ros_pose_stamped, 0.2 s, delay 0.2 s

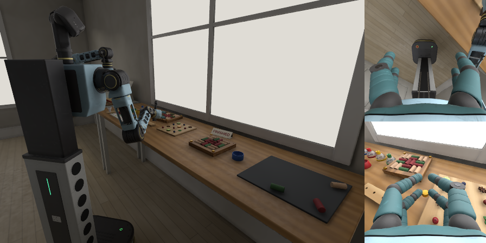R 607 -275 904, 93 -18 -31, -19 -98 0, 10, tips 19 -13 131, 19 13 131, -19 14 131, -19 -14 131. L 369 -8 1123, 0 0 -100, 0 -100 0, 112, tips 19 66 131, 19 -66 131, -19 -66 131, -19 66 131. Base. Camera -737 -724 1283, 93 20 -29, 21 -98 0
right_pose: {position: {x: 0.6074, y: -0.2747, z: 0.9043}, orientation: {x: 0.806, y: -0.078, z: 0.585, w: 0.056}}
right_gripper: {position: 0.0099}
right_thumb: {thumb_x: 0.0186, thumb_y: -0.0131, thumb_z: 0.1309}
right_index: {index_x: 0.0186, index_y: 0.0130, index_z: 0.1310}
right_middle: {middle_x: -0.0186, middle_y: 0.0137, middle_z: 0.1311}
right_ring: {ring_x: -0.0186, ring_y: -0.0139, ring_z: 0.1313}
left_pose: {position: {x: 0.3692, y: -0.0080, z: 1.1225}, orientation: {x: -1.000, y: 0.000, z: 0.001, w: 0.000}}
left_gripper: {position: 0.1117}
left_thumb: {thumb_x: 0.0186, thumb_y: 0.0661, thumb_z: 0.1310}
left_index: {index_x: 0.0186, index_y: -0.0661, index_z: 0.1311}
left_middle: {middle_x: -0.0186, middle_y: -0.0661, middle_z: 0.1310}
left_ring: {ring_x: -0.0186, ring_y: 0.0661, ring_z: 0.1310}
base: {forward: 0.0000, left: 0.0000, turn_left: 0.000}

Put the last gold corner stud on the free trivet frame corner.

right_pose: {position: {x: 0.5568, y: -0.3803, z: 0.9042}, orientation: {x: 0.796, y: -0.140, z: 0.580, w: 0.101}}
right_thumb: {thumb_x: 0.0186, thumb_y: -0.0126, thumb_z: 0.1303}
right_index: {index_x: 0.0186, index_y: 0.0133, index_z: 0.1311}
right_middle: {middle_x: -0.0186, middle_y: 0.0093, middle_z: 0.1296}
right_ring: {ring_x: -0.0186, ring_y: -0.0094, ring_z: 0.1297}
left_pose: {position: {x: 0.3692, y: -0.0082, z: 1.1223}, orientation: {x: -1.000, y: 0.000, z: 0.001, w: 0.001}}
